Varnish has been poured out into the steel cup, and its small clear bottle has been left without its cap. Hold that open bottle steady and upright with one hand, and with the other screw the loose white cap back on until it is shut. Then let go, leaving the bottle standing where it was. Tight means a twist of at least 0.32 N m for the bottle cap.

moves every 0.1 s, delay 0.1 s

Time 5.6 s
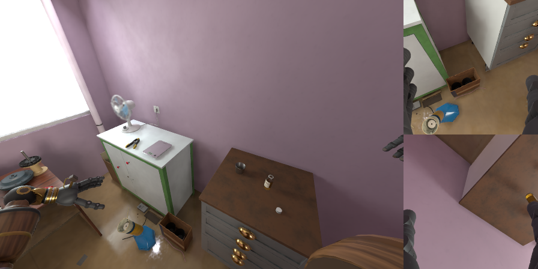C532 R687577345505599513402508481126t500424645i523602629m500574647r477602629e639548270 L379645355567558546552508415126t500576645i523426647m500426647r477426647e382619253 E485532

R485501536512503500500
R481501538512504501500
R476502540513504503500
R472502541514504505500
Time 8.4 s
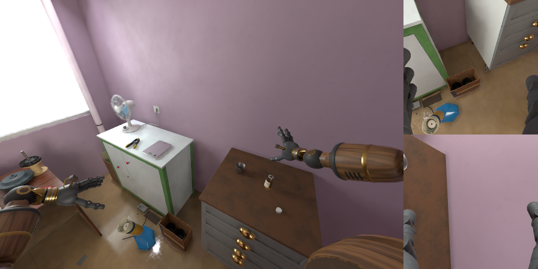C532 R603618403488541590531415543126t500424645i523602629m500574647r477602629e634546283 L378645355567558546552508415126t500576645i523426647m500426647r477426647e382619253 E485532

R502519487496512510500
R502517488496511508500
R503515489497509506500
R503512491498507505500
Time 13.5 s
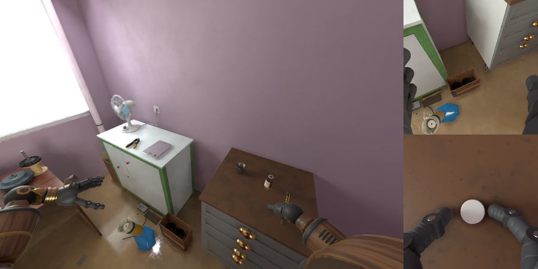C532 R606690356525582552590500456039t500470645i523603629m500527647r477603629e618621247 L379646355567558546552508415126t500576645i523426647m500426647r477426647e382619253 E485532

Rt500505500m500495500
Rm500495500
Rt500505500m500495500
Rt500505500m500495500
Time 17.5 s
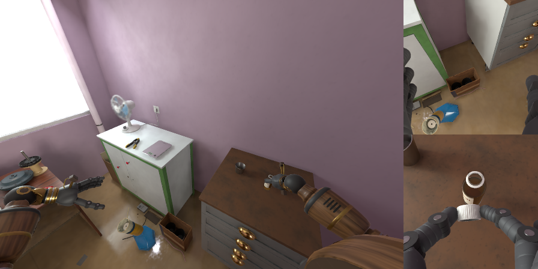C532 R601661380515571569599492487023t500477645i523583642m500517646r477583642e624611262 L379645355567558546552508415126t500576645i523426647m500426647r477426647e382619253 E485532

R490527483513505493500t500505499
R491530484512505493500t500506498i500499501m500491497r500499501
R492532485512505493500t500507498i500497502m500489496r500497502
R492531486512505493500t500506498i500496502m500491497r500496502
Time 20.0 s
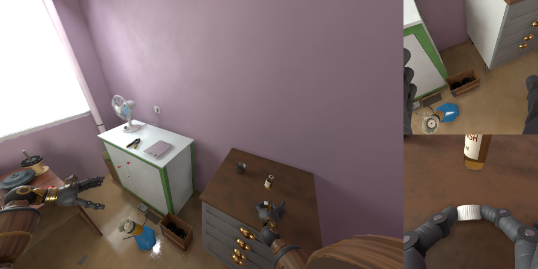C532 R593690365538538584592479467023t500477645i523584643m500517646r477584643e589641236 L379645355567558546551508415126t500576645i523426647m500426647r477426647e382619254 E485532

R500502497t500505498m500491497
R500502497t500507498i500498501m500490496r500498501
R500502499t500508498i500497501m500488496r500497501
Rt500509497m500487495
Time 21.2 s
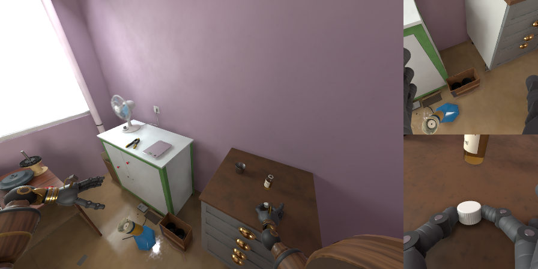C532 R592691362537538585593482467021t500478644i523578645m500517646r477578645e589641234 L379645355567557547552508415126t500576645i523426647m500426647r477426647e382619254 E485532

hold
R500501499t500507498m500488496
R500500499t500502500m500496499
R500500499500500501500t500499500m500501500r500501500
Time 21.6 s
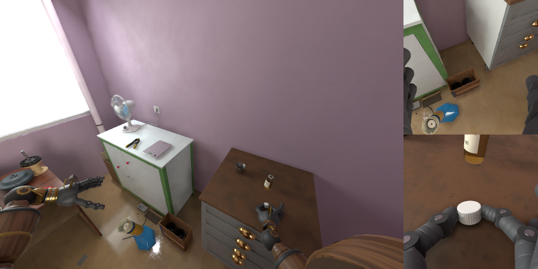C532 R592690362537538585593482467022t500478644i523578645m500518646r477578645e589640234 L379646355567558546552508415126t500576645i523426647m500426647r477426647e382619253 E485532

R500499499t500498500m500502500r500501500
R500496500496500503500t500497500m500503500r500499500
R500492501492500505500t500496500m500504500r500499500
R501490502489500508500t500490500i500512494m500510500r500511494 L500499500
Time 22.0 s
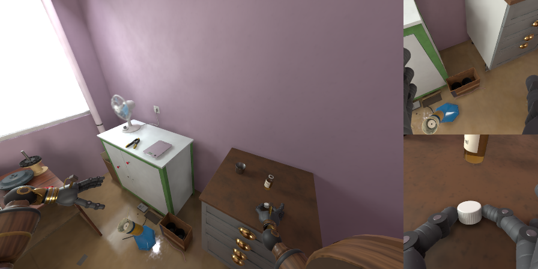C532 R592690362536541584593483468026t500476645i523578645m500520647r477579645e591640234 L379646355567558546552508415126t500576645i523426647m500426647r477426647e382619253 E485532

R502491502486500510500t500493500i500516491r500517491
R501493503484500510500i500516490r500519488
R501494504484500510500i500513491
R501495504484499511500i500511492
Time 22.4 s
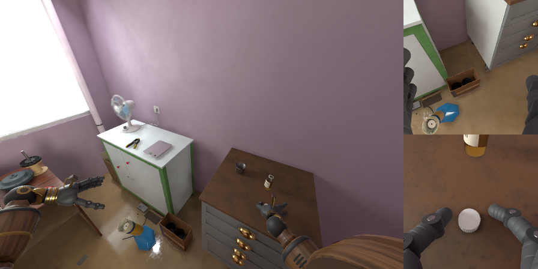C532 R592687362530561574595490470042t500469645i523591638m500529647r477594637e600635239 L379645355567558546552508415126t500576645i523426647m500426647r477426647e382619253 E485532

R501495503484499511500r500505496
R500495503487500509500r500505496
R500497502490500506500i500501499r500504497
R500498501495500503500i500501499r500504496
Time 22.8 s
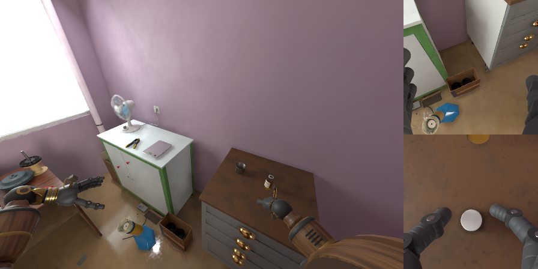C532 R592685364519579559596498472044t500468645i523601630m500530647r477598634e609629249 L379645355567558546552508415126t500576645i523426647m500426647r477426647e382619253 E485532

Rr500504497
R500500499i500502498 L500500499
L499500499
hold
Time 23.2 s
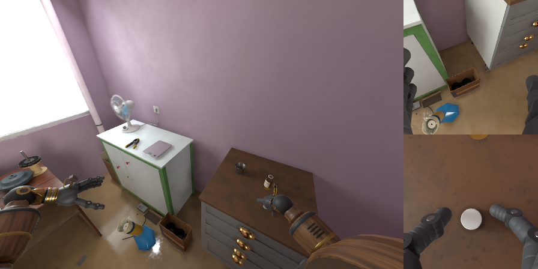C532 R592685364516582555596500472044t500468645i523601631m500530647r477602630e610628251 L379645355567558547552508415126t500576645i523426647m500426647r477426647e382619253 E485532

R499503498
R498506496
R498509495
R499511495i500503497
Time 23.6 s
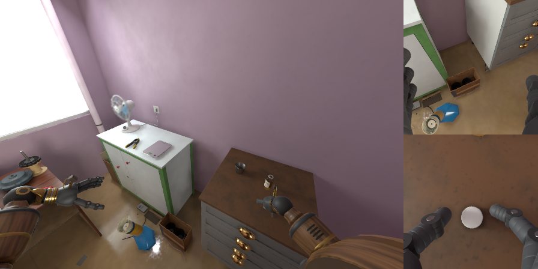C532 R591687363516582555596500472044t500468645i523601631m500530647r477602629e609629250 L378646354567558547552508415126t500576645i523426647m500426647r477426647e382619253 E485532

R500509497 L501499501
R500506499
L500500500
hold
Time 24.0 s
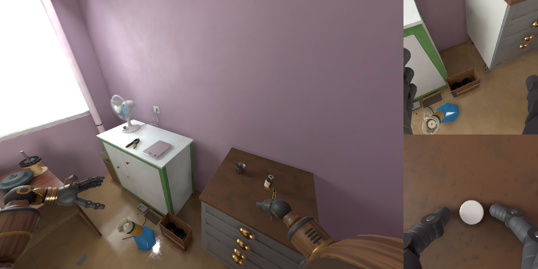C532 R591690362516582555596500472044t500468645i523601631m500530647r477602629e608630249 L379645355567558547552508415126t500576645i523426647m500426647r477426647e382619253 E485532

L500500499
Rt500499500 L500499498
L501499499
Rt500504501i500502498m500495500
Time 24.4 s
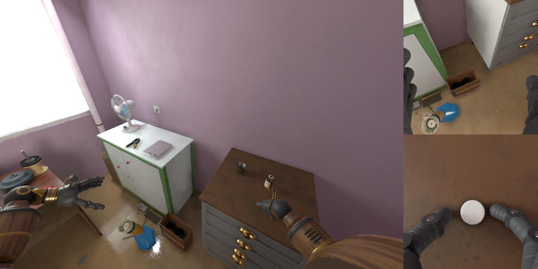C532 R591690362516582555596500472044t500469645i523601631m500530647r477602629e608630249 L379646354567558547552508415126t500576645i523426647m500426647r477426647e382619253 E485532

Rt500504500
Rt500505500m500495500
Rt500505500m500495500
Rt500505500m500495500
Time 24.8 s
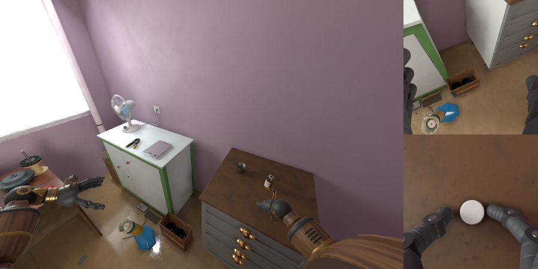C532 R591690362516582555596500472037t500471645i523600631m500526647r477602629e608630249 L379646355567558546552508415126t500576645i523426647m500426647r477426647e382619253 E485532

Rt500505500m500495500
R500501500t500505500m500495500 L500499500
Rt500505500m500495500
Rt500505500m500495500
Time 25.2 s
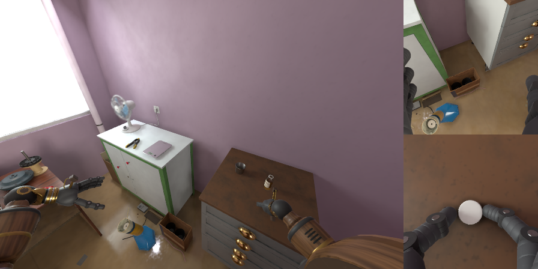C532 R591690362516582556596500472028t500475645i523600632m500521647r477602629e608630249 L379646355567557546552508415126t500576645i523426647m500426647r477426647e382619254 E485532

R501501500499500500500t500506500m500494500
Rt500504499i500502498m500494498r500499501
Rt500508497i500499500m500488495r500495504
R501501500500500500500t500511495i500496503m500483492r500494505
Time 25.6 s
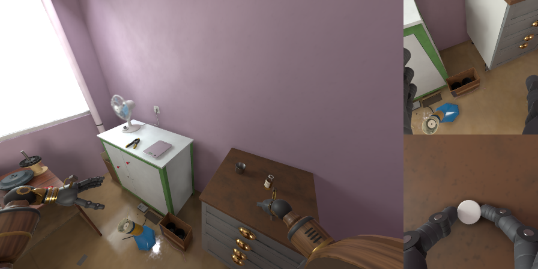C532 R591690362516582555596500472024t500477646i523600632m500518648r477602629e608630249 L379646355567557546552508415126t500576645i523426647m500426647r477426647e382619253 E485532

Ri500494505r500494505
Rt500513496i500495504m500484494r500494505
Rt500509498i500496502m500489497r500494505
Ri500497502m500488496r500493505
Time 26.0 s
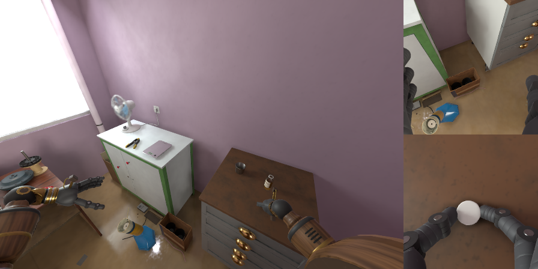C532 R591690362516582555596500472021t500477644i523592638m500516646r477597634e608630249 L379646355567558546552508415126t500576645i523426647m500426647r477426647e382619253 E485532

R500500500t500511497m500485494
R500495500i500495503m500483493r500494504
R500487500t500511496i500496502r500493504
R500474501t500510497m500485494r500493504
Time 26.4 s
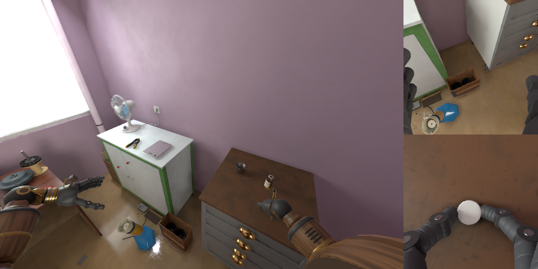C532 R591689362516582555596500472022t500478645i523589640m500517647r477592638e608630249 L379646355567558546552508415126t500576645i523426647m500426647r477426647e382619253 E485532

R500464500t500506498i500497502m500491497r500494504
R500458501t500505499i500497501m500492498r500495503
R502455503500499500500i500498501r500497501
R504456507500498500500t500506498i500500499m500490496r500500499
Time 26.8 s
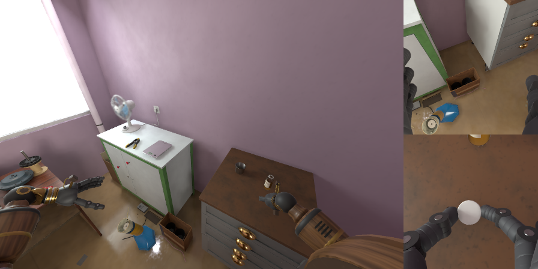C532 R591675362516582555596500472022t500478645i523584643m500518647r477585642e618621252 L379645355567558546552508415126t500576645i523426647m500426647r477426647e382619253 E485532

R506460511500496500500i500499500m500490496r500500499
R510467517500495500500t500505499m500491497
R513476523500494500500i500500501 L500499499
R515487529500493500500i500501500
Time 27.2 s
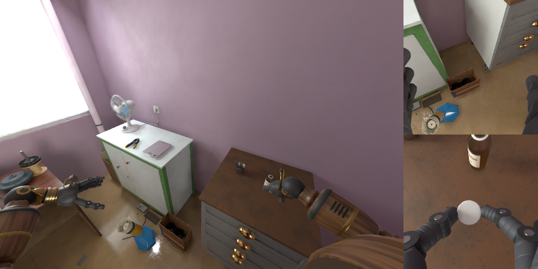C532 R594658367513582556597500477022t500477645i523582643m500517647r477583642e629604261 L378645355567558546552508415126t500576645i523426647m500426647r477426647e382619253 E485532

R517495533500492500500t500506498m500492497r500501500
R518500532500492500500t500507498i500501499m500491497
R517501529500493500500i500501499 L500500500
R513501521500495500500t500508498i500499500m500489497r500498501
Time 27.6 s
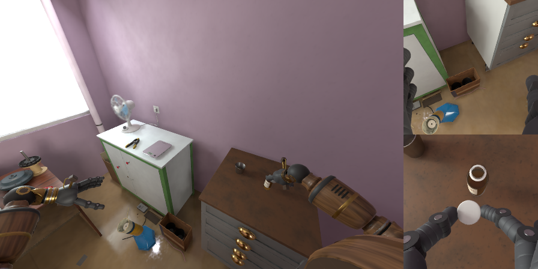C532 R601655380507582557599500488022t500477645i523583643m500517647r477584642e628604267 L378645355567558547552508415126t500576645i523426647m500426647r477426647e382619253 E485532

R508500513501497500500t500506498m500492497
R505499505r500499500
Ri500501500r500501500
Rm500491497
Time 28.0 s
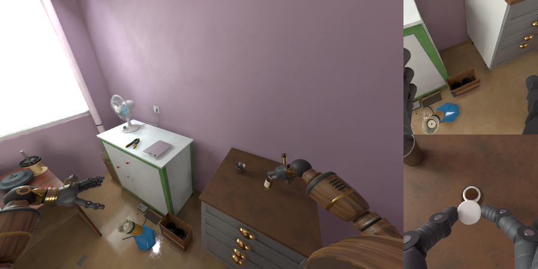C532 R606655387504582557600500494022t500478645i523582643m500518647r477582643e625607270 L378646355567558546552508415126t500576645i523426647m500426647r477426647e382619253 E485532

R499500500i500501499
hold
hold
R502502504507500500500
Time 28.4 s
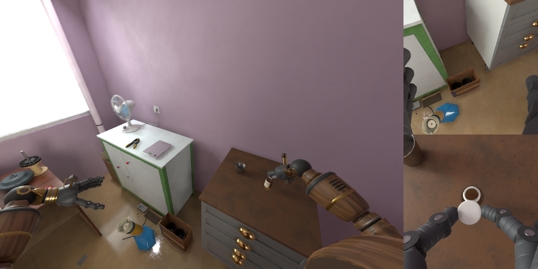C532 R605655387504582557600500493022t500478645i523583642m500518647r477584643e624607270 L379646355567558546552508415126t500576645i523426647m500426647r477426647e382619253 E485532

R503505508514500499500
R502508508517500499500m500490497
R501508506517500499500t500507498i500499501m500488496r500499500
R500507504516500499500t500508498i500497502m500487496r500498501
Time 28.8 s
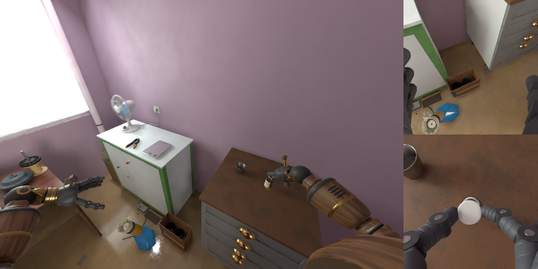C532 R606657390505571570600500493022t500478645i523584642m500518647r477584643e625609266 L379645355567558546552508415126t500576645i523426647m500426647r477426647e382619253 E485532

R499506503513500500500t500509497i500496502m500485494r500497501
R500504503507500500500t500508498i500496502m500487496r500496502
R500502503t500505498i500498501m500492497r500497501
R500501503i500501500r500501500
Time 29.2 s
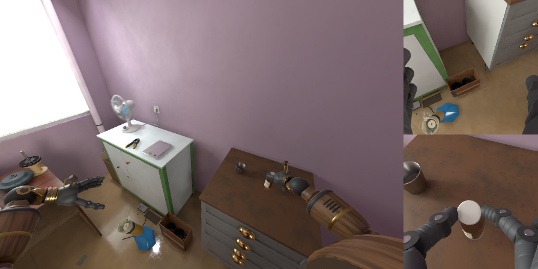C532 R606659392505558582600500493022t500478645i523580644m500517647r477581644e623612262 L379645355567558546552508415126t500576645i523426647m500426647r477426647e382619253 E485532

R501501502i500503499r500503499
R501500502496500500500t500505499r500504498
R500500502492500500500
R500500502489500501500i500502499
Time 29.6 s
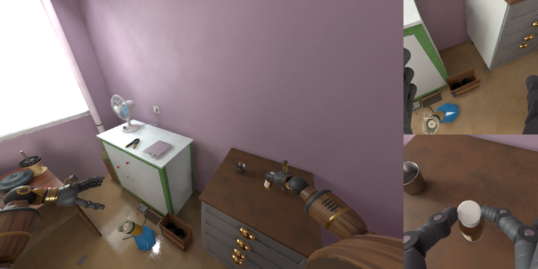C532 R607660393506559580600500493022t500477645i523582643m500518647r477582643e622614263 L379646355567558546552508415126t500576645i523426647m500426647r477426647e382619253 E485532

R500500500487500501500 L500499499
R500500501487500501500
R500501502487500501500 L501500502
R501503503488500500500
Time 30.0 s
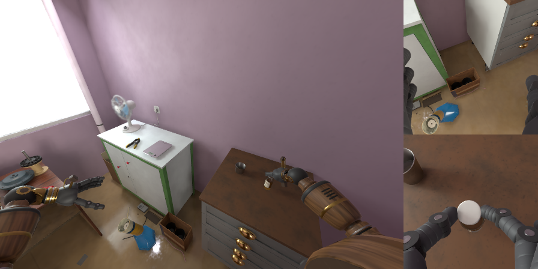C532 R607661394504574567600500493023t500477645i523584642m500518647r477584642e618615272 L379645355567558546552508415126t500576645i523426647m500426647r477426647e382619254 E485532

R501503502490500500500
R500502500494500500500
R500501499
R499501499t500506498m500491497
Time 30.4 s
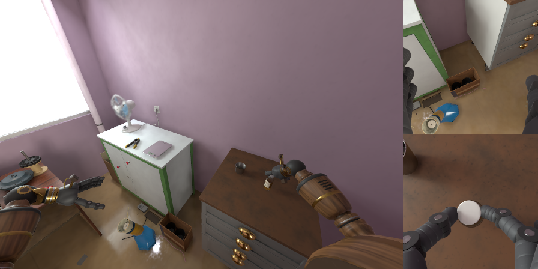C532 R607662394504582557600500493022t500477645i523584642m500517646r477584642e615616276 L379646355567558546552508415126t500576645i523426647m500426647r477426647e382619253 E485532

Rt500508498i500498501m500489497r500498501
Rt500509497i500497501m500488496r500497502
Rt500510497i500496502m500486495r500496502
R500501500m500489496
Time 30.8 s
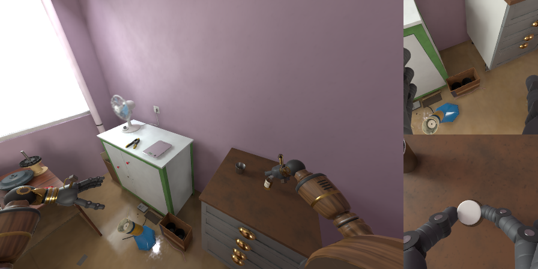C532 R607662394504582557600500493022t500478645i523582643m500518646r477582643e615616276 L379645355567558546552508415126t500576645i523426647m500426647r477426647e382619253 E485532

Rt500501501i500498501m500495499r500497501
Rt500481506i500497501m500514504r500497501
Rt500459504i500495502m500542504r500496502
Rt500450499i500495502m500546503r500496502
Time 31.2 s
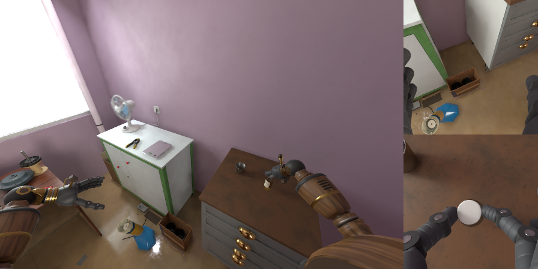C532 R607662394504582557600500493026t500475646i523579645m500519647r477578645e615616276 L379645355567557546552508415126t500576645i523426647m500426647r477426647e382619253 E485532

Rm500537498
Rm500522495
Rt500489496m500514495
Rm500509497
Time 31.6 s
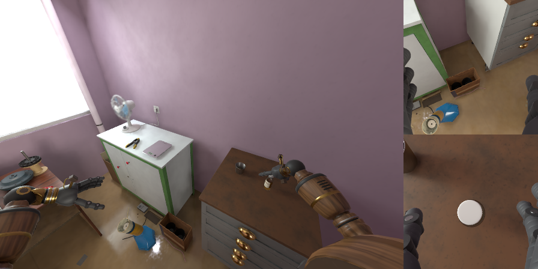C532 R606663394504582557600500493118t500430647i523575646m500565650r477575647e615616275 L379646355567558546552508415126t500576645i523426647m500426647r477426647e382619253 E485532

Rt500501499i500495500m500499499r500495500
R500500500501499500500t500510499i500487500m500489500r500487500
R500501500503498500500t500511500
R501502499506496500500t500510499i500489499m500490499r500490499
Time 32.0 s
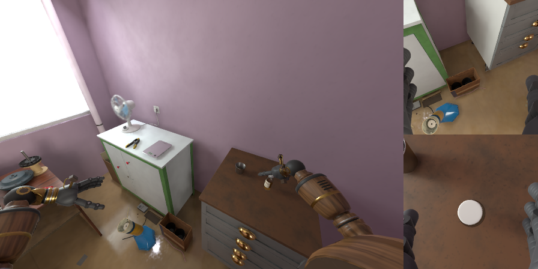C532 R606662394504582558600500494121t500429646i523569647m500568647r477569647e615616275 L379646355567558546552508415126t500576645i523426647m500426647r477426647e382619253 E485532

R501503498508495500500t500507499i500489499m500490499r500490499
R501505498510494501500t500506500i500488500m500490500r500489500
R501506499512492501500t500506500i500487500m500488500r500488500
R501507499513492501500t500507500i500486501m500488500r500487500
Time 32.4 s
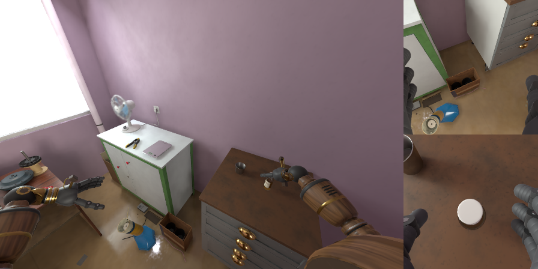C532 R606664394499574567600500501097t500440645i523554646m500555647r477555646e619615270 L379646355567558546552508415126t500576645i523426647m500426647r477426647e382619253 E485532

R501509499514492502500t500508500i500488500m500489500r500488500
R500510499514491502500t500509500i500495500m500490500r500495500
R500510498513492502500t500509500i500495500m500495500r500495500
R501509498510494502500t500510500m500496500r500496500
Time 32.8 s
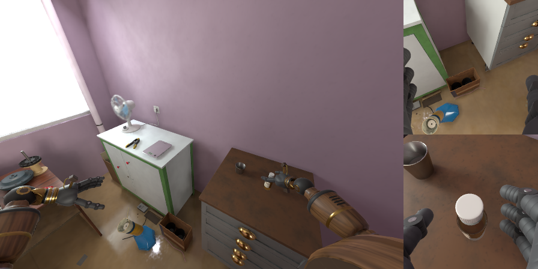C532 R606667394488559580599500514077t500447645i523541646m500542647r477542647e621614264 L379645355567558546552508415126t500576645i523426647m500426647r477426647e382619253 E485532

R501508499508495502500t500510500
R500507500507495502500t500502500i500498500m500497500
R501507500507496501500t500511499i500493499m500492499r500492499
R501507499506496501500t500504500i500500499m500499500r500499500
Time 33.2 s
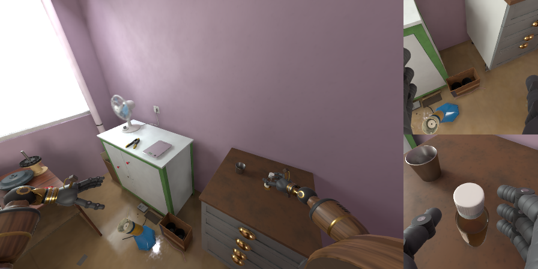C532 R607671394479547586597501523063t500456645i523538647m500538647r477538647e619618262 L379645355567558546552508415126t500576645i523426647m500426647r477426647e382619253 E485532

R500506499506496502500t500509499i500497500m500497500r500496500
R500506499506497502500t500500499i500503501m500504501r500503501
R501506499505497501500t500499500m500503500 L500499499
R500508500506496502500r500503500
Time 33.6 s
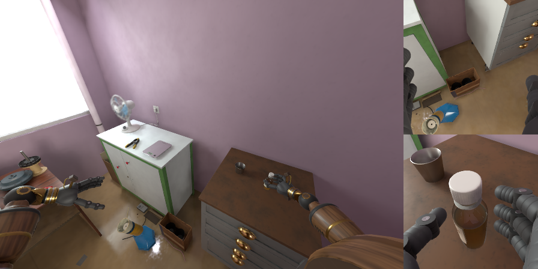C532 R607674394475540588596501527054t500463645i523535646m500535647r477535646e616620262 L379645355567558546552508415126t500576645i523426647m500426647r477426647e382619253 E485532

R499511501508494503500 L499500500
R500513501510494503500
R500512501510494503500
R501511500509494503500
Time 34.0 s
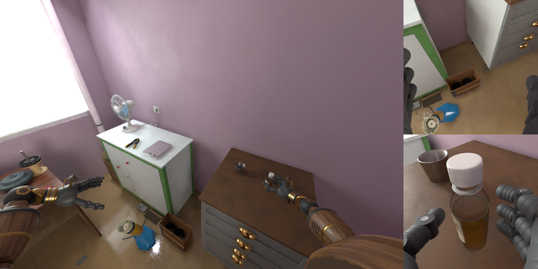C532 R607678394466529590594501535059t500461645i523537647m500538647r477538647e611624266 L378646354567558547552508415126t500576645i523426647m500426647r477426647e382619253 E485532

R501508499507496503500
R501506499504498502500
R501503499
hold
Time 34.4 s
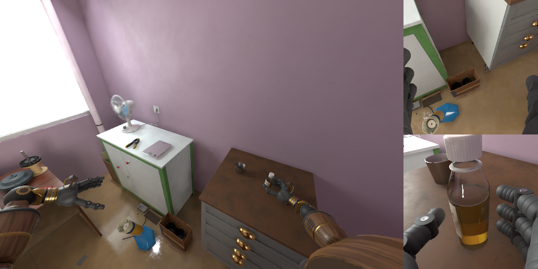C532 R607682394460518590591500541060t500460645i523537647m500538647r477538647e605627273 L379646354567558547552508415126t500576645i523426647m500426647r477426647e382619253 E485532

hold
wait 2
R500500500t500503500i500497500m500497500r500497500 Lt500497500i500503500m500503500r500503500
Rt500505500i500495500m500495500r500495500 Lt500489500i500511500m500511500r500511500
Rt500505500 Lt500488500i500512500m500512500r500512500
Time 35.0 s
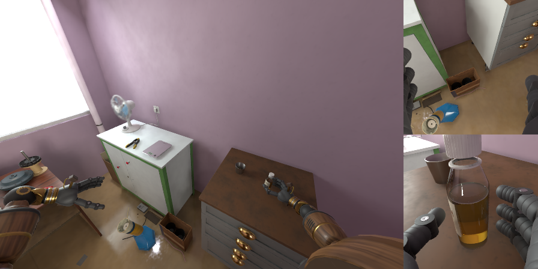C532 R607682394460518590591500541058t500461645i523536647m500537647r477537647e604627273 L379645355567558546552508415126t500574645i523428647m500428647r477428647e382619253 E485532

Rt500505500i500495500m500495500r500495500 Lt500489500i500511500m500511500r500511500
Rt500505500i500494500m500495500r500495500 Lt500492500i500511500m500511500r500511500
Rt500505500i500494500m500495500r500495500 Lt500493500i500511500m500511500r500511500
Rt500505500i500494500m500495500r500495500 L500499499i500511500m500511500r500511500
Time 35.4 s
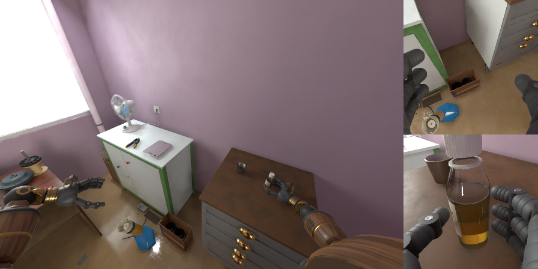C532 R607683394460518590591500541047t500467645i523530647m500531647r477531647e604627273 L379646354567558546552508415101t500561646i523443647m500443647r477443647e382619253 E485532

R500499499t500505500i500494500m500495500r500495500 Lt500494500i500511500m500511500r500511500
R500500500t500506500i500494500m500495500r500495500 Lt500493499i500511500m500511500r500511500
R501500501t500506500i500494500m500498500r500499500 Lt500492499i500511500m500511500r500511500
Rt500509498i500495498m500496499r500496499 Lt500491500i500504500m500504500r500504500
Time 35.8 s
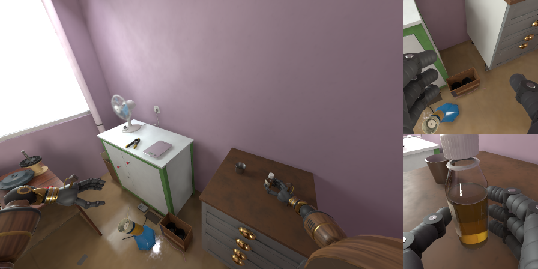C532 R607682394460518590591500541039t500470645i523525647m500527647r477527647e604627273 L379646355567558546552508415081t500555645i523456647m500456647r477456647e382619254 E485532

Rt500519493i500490496m500491497r500491497 Lt500490500i500505500m500505500r500505500
Rt500529488i500484494m500485495r500486496 L500499499t500490500i500504500m500504500r500504500
R499500500r500486496 L500499499t500490500
Rt500528489i500483495m500484496r500485496 Lt500496500i500503500m500503500r500503500
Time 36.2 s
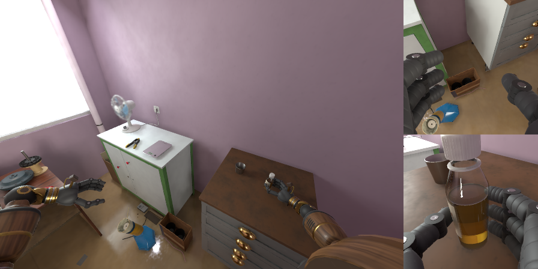C532 R607682394460518590591500541035t500473645i523524647m500526646r477526646e605627273 L379645355567558546552508415065t500545645i523462647m500462647r477462647e382619254 E485532

Lt500499500i500501500m500501500r500501500
Lt500497499i500502499m500502499r500502499
R500498499 Lt500488498i500506499m500506499r500506499
R500496499 Lt500499500i500500499m500500499r500500499
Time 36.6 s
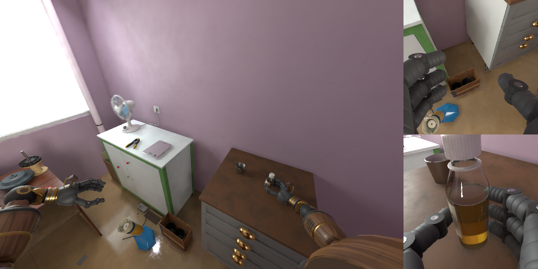C532 R607682394460518590591500541035t500473644i523524647m500526646r477526646e604627273 L379645355567558546552508415059t500541645i523464646m500464646r477464646e382619253 E485532

R497492500501499500500 Lt500499500i500498500m500498500r500498500
R492489499501498500500
R483487498500497500500 L501501501499499500500
R474487497500496500500 L502502502497498499500t500501500
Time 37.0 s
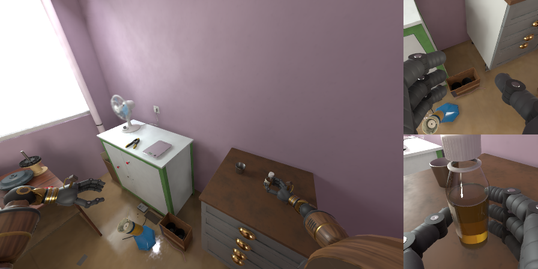C532 R604679393458517589590500543035t500473644i523524647m500526647r477526646e606627271 L378646355567558546552508415056t500538645i523464646m500464646r477464646e381619253 E485532

R463489497500495500500 L505503505493495498500
R453492496500493500500 L507505509489492497500
R448494495500492500500 L510506513485489496500
R446495495500492501500 L513508516482487495500
